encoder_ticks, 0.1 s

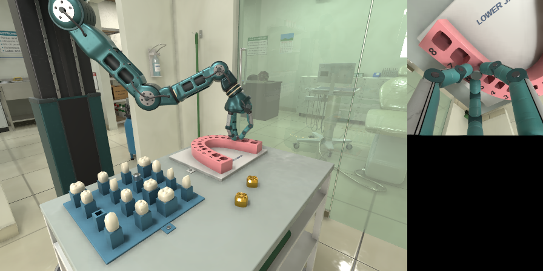R joints -40 33 82 -14 -77 -161, 507 321 60, 1 0 -100, -95 -32 -1, 16, tips 0 -14 153, 15 9 153, -15 9 153. Torso joints 688. Base. Camera 875 -359 321, -58 75 -32, 79 61 -2
1596,2423,2982,1889,1170,221,16,0,-14,153,15,9,153,-15,9,153,688,0,0,2048

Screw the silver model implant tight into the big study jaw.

1566,2456,2920,1731,1098,479,1,0,-12,151,9,6,150,-9,5,150,688,0,0,2048
